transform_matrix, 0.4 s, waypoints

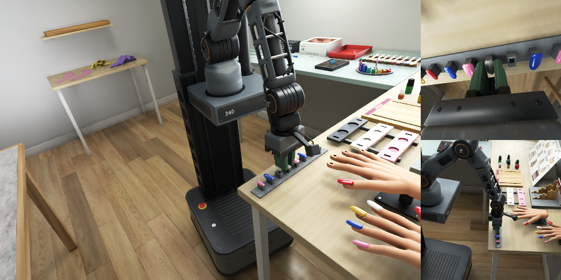R 459 -30 832, 0 0 -100, 19 -98 0, 15. Base. Camera 913 -390 1271, -81 28 -51, 41 90 -15
matrix: 0.981 0.195 0.004 0.459 0.195 -0.981 0.004 -0.030 0.004 -0.003 -1.000 0.832; gripper: 0.015
base: 0.000 0.000 0.000

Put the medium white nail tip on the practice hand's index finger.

matrix: 0.981 0.196 0.004 0.459 0.196 -0.981 0.004 -0.030 0.004 -0.003 -1.000 0.835; gripper: 0.000
